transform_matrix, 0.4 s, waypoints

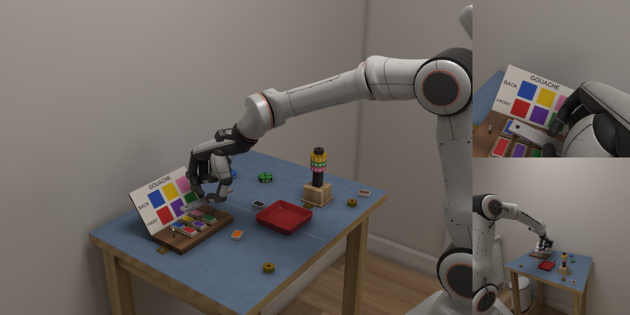R 659 203 72, -2 23 -97, 100 7 0, 5, tips 24 46 155, 26 81 157, 9 64 89, -14 61 80, -31 59 72. Camera -341 874 739, 72 -56 -42, -62 -78 -3
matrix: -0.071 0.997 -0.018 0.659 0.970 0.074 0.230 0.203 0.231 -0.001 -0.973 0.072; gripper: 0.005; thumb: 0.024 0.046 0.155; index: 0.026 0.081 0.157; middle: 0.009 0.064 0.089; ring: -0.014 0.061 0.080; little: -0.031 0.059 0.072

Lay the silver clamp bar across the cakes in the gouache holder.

matrix: -0.186 0.981 -0.051 0.654 0.953 0.193 0.233 0.252 0.239 -0.005 -0.971 0.054; gripper: 0.000; thumb: 0.025 0.057 0.151; index: 0.028 0.071 0.152; ring: -0.014 0.061 0.079; little: -0.030 0.059 0.072
